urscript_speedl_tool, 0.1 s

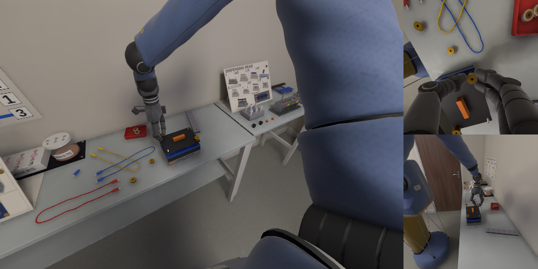R -203 473 533, 0 100 1, -12 -1 99, 15, tips 0 -19 177, 15 17 178, -15 19 178. Base. Camera 593, 0 66 75, 100 0 0

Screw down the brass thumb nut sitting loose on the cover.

speedl(in_tool([-0.002, 0.013, 0.007, 0.00, -0.01, 1.87]), a=5)
rq_move(255)
set_thumb([0.000, 0.020, -0.007])
set_index([0.000, -0.019, -0.004])
set_middle([0.000, -0.023, -0.005])
set_base([0.000, 0.000, 0.00])
